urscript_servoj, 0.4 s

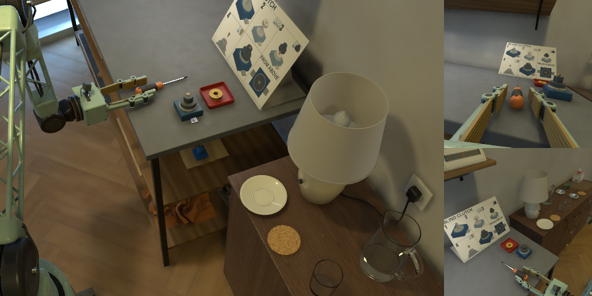R joints -76 68 110 -112 84 -1, 533 700 28, 99 13 -9, 13 -99 0, 62. Torso joints 146. Camera 251 -539 1266, 27 56 -78, 92 -39 4
servoj([-1.3192, 1.1870, 1.9253, -1.9494, 1.4746, -0.0238])
rq_move(165)
set_torso([0.146])

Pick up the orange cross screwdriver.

servoj([-1.3188, 1.1970, 1.9193, -1.9507, 1.4730, -0.0207])
